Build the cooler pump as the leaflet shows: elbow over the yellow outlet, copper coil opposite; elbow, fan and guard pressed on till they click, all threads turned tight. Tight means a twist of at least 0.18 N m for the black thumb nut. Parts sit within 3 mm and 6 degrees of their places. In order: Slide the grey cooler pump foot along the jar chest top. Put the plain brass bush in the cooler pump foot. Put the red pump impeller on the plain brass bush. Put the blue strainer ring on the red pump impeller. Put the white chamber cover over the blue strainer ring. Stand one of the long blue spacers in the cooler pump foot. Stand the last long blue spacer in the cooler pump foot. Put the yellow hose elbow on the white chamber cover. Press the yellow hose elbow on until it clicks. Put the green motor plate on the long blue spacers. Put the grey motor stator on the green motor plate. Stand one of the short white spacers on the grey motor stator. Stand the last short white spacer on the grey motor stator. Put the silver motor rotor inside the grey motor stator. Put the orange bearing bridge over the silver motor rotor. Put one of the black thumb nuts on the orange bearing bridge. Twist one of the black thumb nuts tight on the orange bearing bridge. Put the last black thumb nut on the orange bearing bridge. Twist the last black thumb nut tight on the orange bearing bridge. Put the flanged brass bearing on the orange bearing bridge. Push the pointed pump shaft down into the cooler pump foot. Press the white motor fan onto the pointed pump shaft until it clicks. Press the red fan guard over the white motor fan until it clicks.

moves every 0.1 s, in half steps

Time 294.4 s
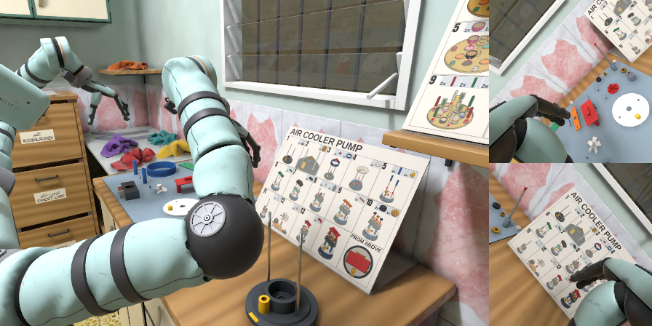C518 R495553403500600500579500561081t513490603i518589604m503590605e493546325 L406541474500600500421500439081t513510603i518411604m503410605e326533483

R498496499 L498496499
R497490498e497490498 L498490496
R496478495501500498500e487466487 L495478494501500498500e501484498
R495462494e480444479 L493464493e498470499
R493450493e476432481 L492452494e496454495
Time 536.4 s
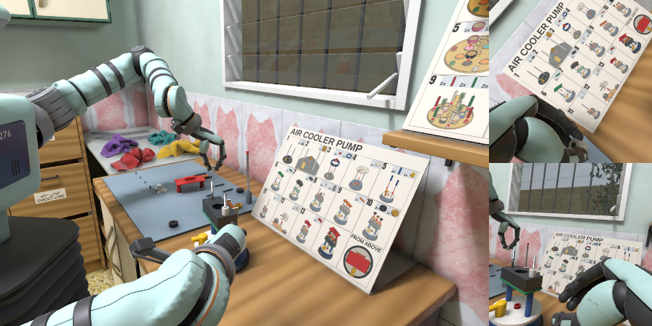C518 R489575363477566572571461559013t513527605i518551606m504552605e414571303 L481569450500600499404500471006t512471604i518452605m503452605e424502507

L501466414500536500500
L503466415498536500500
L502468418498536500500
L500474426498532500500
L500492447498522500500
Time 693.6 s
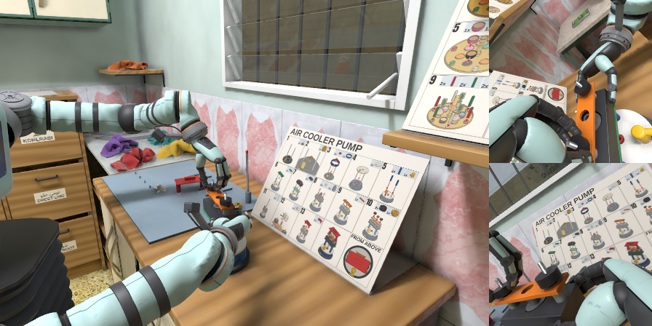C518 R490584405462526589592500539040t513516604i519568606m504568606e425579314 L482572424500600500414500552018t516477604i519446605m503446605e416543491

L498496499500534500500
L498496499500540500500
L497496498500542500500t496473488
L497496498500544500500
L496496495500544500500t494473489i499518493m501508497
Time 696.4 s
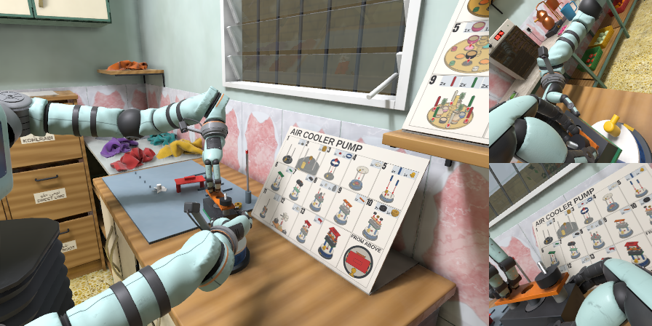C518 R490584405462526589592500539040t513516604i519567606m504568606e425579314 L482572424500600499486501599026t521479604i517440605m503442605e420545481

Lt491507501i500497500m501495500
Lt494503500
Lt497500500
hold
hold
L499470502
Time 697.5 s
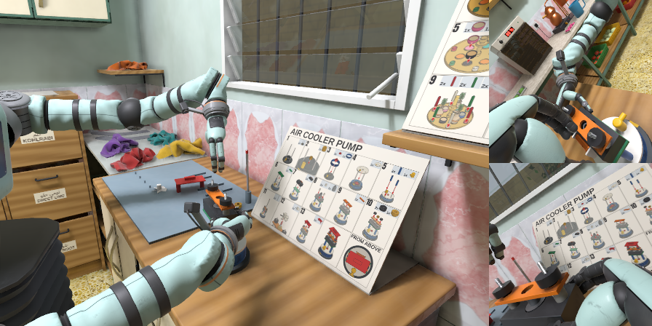C518 R490584405462526589592500539040t513516604i519567606m504568606e425579314 L484561430500600500478500597037t513486604i517436605m504436605e419539484

L504510525500466500500
L504516530500464500500
L506524538500464500500
L509528542500466500500
L508532543500466500500
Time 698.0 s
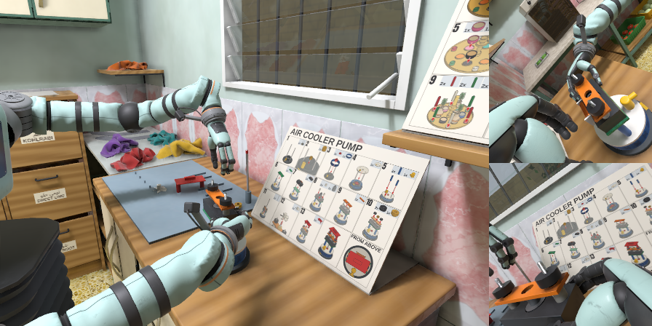C518 R490584405462526589592500539040t513516604i519567606m504568606e425579314 L486566439499600500449500586038t513486604i517436605m504436605e415543494

L508532543500466500500
L509532544500466500500
L509532544501466498500
L508532543501466498500
L509530542500466500500
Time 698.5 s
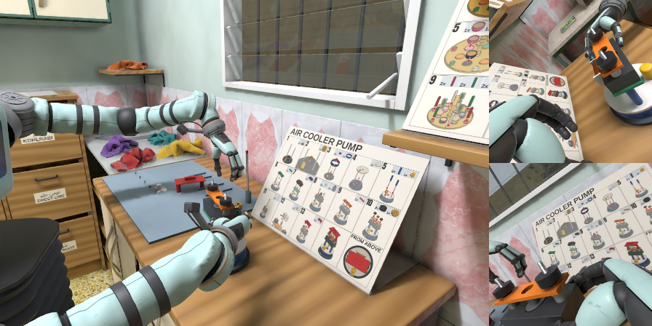C518 R490584405462526589592500539040t513516604i519567606m504568606e425579314 L490577453500600500422500562038t513486604i517436605m504436605e409548502

L510532543500464500500
L509532544501464498500
L508530543501466498500
L508530543500466500500
L509532544502466501500
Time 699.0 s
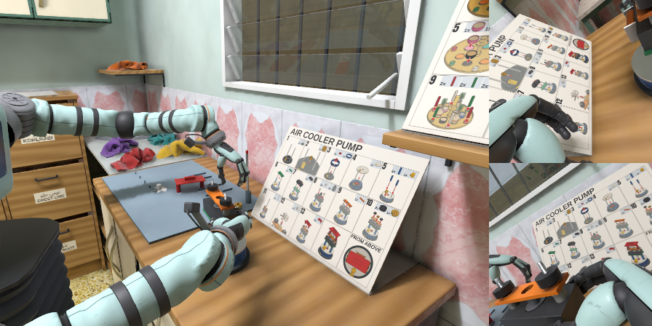C518 R490584405462526589592500539040t513516604i519567606m504568606e425579314 L493586465500600499406500533038t513486604i517436605m504436605e405551506

L510530543503466499500
L507526536501466498500
L506526531500468500500
L505532524500478500500
L503534515
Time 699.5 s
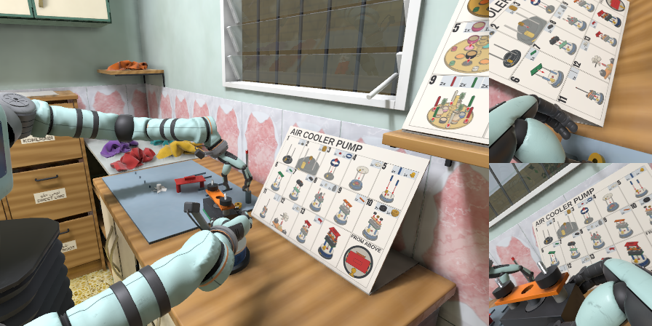C518 R490584405462526589592500539040t513516604i519567606m504568606e425579314 L496596475499600499400499505038t513486604i517436605m504436605e404554506

L499520506501498498500
L497504501
Rt504537485i499472493m499485497
hold
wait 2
L503518504502500501500
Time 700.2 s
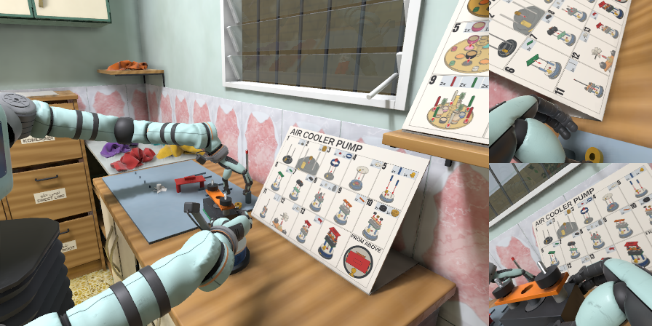C518 R490584405463526589592500539040t513516604i520567606m503568606e425579314 L496599477500600500400500504038t513486604i517436605m504436605e404556506

L505540507
L502546505
L499542502
L498524499
L498506499
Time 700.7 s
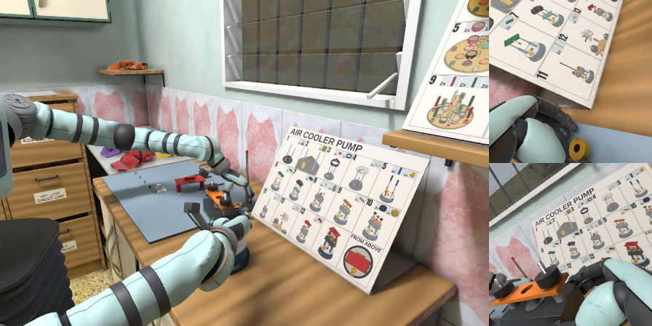C518 R490584405463526589592500539040t513516604i520567606m503568606e425579314 L497610478499600500400499504038t513486604i517436605m504436605e404561503

L497498498
Lt500497500i500502500m500502500
Lt500494500i500504500m500504500
Li500504500m500504500
Lt500496500i500504500m500504500
